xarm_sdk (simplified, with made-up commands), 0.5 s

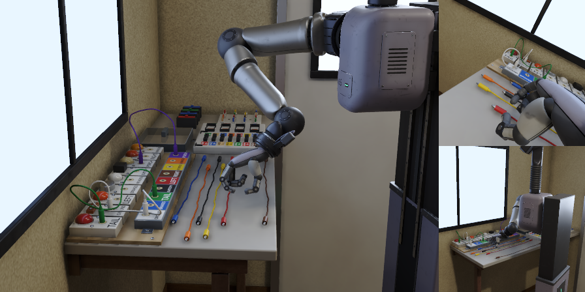R 352 0 61, 16 40 -90, 97 -24 6, 10, tips 15 23 90, 15 56 91, 6 36 62, -8 34 56. Base. Camera 586 1248 543, -14 -95 -28, -99 15 0
arm.set_servo_cartesian([352.2, -0.2, 61.0, 176.1, -25.5, 77.5])
arm.set_gripper_position(104)
arm.move_thumb(14.5, 23.4, 90.3)
arm.move_index(14.6, 55.6, 91.4)
arm.move_middle(5.6, 36.1, 62.5)
arm.move_ring(-8.0, 34.0, 55.6)
base.move(0.0, 0.0, 0.0)

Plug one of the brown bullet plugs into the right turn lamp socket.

arm.set_servo_cartesian([292.4, 4.2, 19.2, 179.8, -31.0, 72.2])
arm.set_gripper_position(106)
arm.move_thumb(14.7, 23.0, 90.5)
arm.move_index(14.7, 55.9, 91.5)
arm.move_middle(5.6, 36.1, 62.6)
arm.move_ring(-8.0, 34.0, 55.5)
